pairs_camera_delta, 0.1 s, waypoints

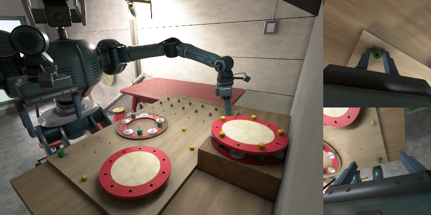R -281 41 477, 5 92 40, -64 33 -69, 110. L 303 14 801, 22 92 32, -35 38 -86, 34. Base. Camera 376, -5 -92 -40

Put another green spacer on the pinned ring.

R: position x=+1 y=+0 z=+0 | L: position x=+0 y=+0 z=+0 rotation rx=+0.2 ry=+0.1 rz=+0.2 grip=-24 | base forward=+0 left=+0 turn_left=+0.0
